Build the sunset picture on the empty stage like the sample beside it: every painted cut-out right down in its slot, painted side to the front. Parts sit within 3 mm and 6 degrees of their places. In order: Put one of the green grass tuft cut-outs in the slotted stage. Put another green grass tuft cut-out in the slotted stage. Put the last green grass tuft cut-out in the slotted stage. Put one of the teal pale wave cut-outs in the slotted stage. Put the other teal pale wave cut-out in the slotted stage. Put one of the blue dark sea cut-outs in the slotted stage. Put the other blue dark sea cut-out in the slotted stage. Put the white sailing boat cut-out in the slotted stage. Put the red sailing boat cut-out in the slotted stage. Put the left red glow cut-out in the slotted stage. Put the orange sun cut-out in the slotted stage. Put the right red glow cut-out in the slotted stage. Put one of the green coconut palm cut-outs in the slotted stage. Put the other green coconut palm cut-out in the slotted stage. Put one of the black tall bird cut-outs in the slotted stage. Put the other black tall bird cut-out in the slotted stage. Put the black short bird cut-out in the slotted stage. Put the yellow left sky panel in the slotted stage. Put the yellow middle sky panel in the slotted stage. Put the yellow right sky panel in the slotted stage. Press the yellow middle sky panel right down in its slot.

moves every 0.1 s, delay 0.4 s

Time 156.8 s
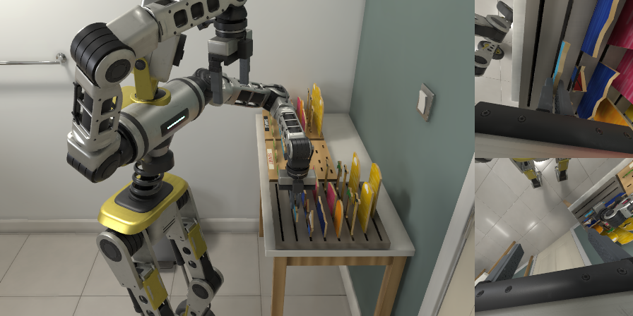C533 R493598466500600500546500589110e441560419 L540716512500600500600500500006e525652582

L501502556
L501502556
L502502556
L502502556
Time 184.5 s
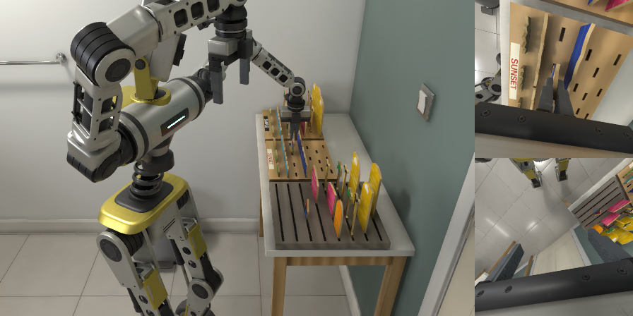C533 R493598466500600500546500589110e441560419 L549710611500600500600500501005e491611611

L500504499
L500505500
L500505500
L500506500
L500506500
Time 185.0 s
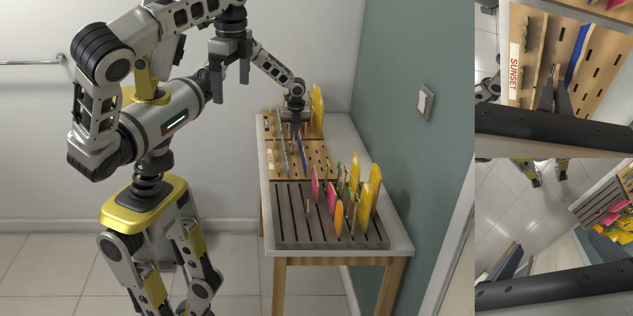C533 R493598466500600500546500589110e441560419 L549711610500600500600500501005e492611611

L500506500
L500506500
L500505500
hold
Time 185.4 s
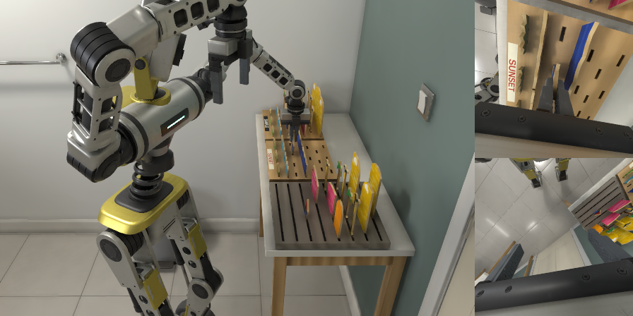C533 R493598466500600500546500589110e441560419 L549713610500600500600500501005e493613611

L500501500499500500514
hold
L500500500
hold
